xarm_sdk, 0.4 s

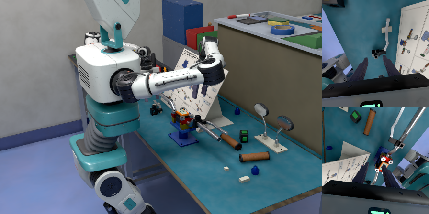R 434 -97 240, -7 24 -97, -97 -26 0, 51. L 358 291 94, 0 -26 -97, 100 -1 0, 57. Base. Camera -406 -1523 930, 37 83 -41, 90 -43 -5
right.set_servo_cartesian([433.9, -97.5, 239.9, 179.7, 14.4, -75.0])
right.set_gripper_position(341)
left.set_servo_cartesian([357.7, 290.5, 93.6, -179.9, 15.1, 89.7])
left.set_gripper_position(377)
base.move(0.0, 0.0, 0.0)

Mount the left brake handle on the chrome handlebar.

right.set_servo_cartesian([433.9, -97.4, 239.9, 179.8, 14.3, -75.0])
left.set_servo_cartesian([358.8, 287.0, 80.2, -180.0, 15.1, 89.7])
